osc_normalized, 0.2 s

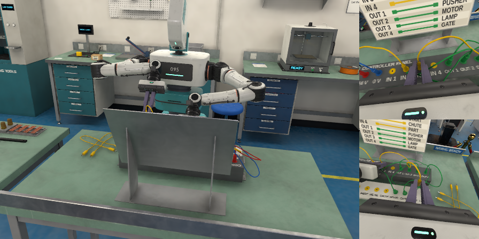R 464 -42 207, 73 8 -67, 11 -99 0, 12. L 584 192 102, 77 7 -63, 9 -100 0, 12. Base. Camera 1675 448 725, -89 -24 -39, -27 96 3

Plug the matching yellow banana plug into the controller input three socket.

[0.000, 0.000, 0.000, 0.000, 0.000, 0.000, 1.00, 0.001, 0.007, -0.017, 0.007, -0.005, -0.001, 0.99, 0.000, 0.000, 0.000]
